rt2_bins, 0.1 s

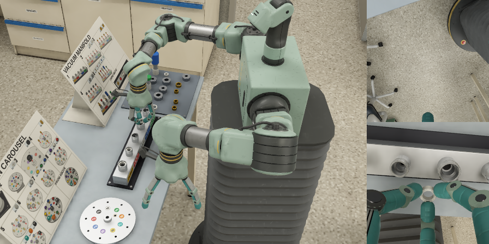R 458 -141 979, 0 -1 -100, -62 -79 1, 16, tips 0 -16 146, 14 8 146, -14 8 146. L 326 360 1162, 0 0 -100, 0 -100 0, 142, tips 0 82 147, 71 -41 147, -71 -41 147. Base. Camera 298 1178 2190, 0 -73 -68, -100 -1 1

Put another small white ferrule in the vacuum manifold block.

0 131 133 126 129 128 131 252 128 128 128 128 128 128 128 128 128 128 128 128 128 128 128 0 128 128 128 128 128 128 128 128 128 128 128 128
